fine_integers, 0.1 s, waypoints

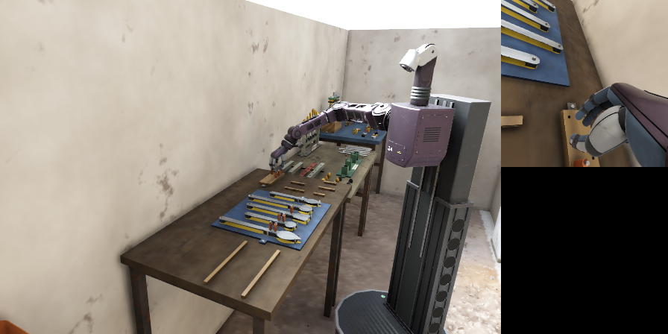R 454 -445 907, 0 0 -100, 98 19 0, 19, tips 12 24 104, 20 55 105, 5 55 105, -9 34 56, -18 33 50. Base. Camera 922 1104 1462, -20 -93 -32, -98 20 1
45401,-44462,90724,-20028,-24155,6,1885,1233,2355,10419,2024,5503,10527,545,5497,10530,-857,3360,5584,-1766,3303,4980,0,0,0

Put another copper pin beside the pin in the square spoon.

44696,-49673,88045,-19933,-24200,4,1923,1236,2275,10417,2026,5497,10528,526,5588,10527,-861,3360,5587,-1814,3311,4941,10,36,-8
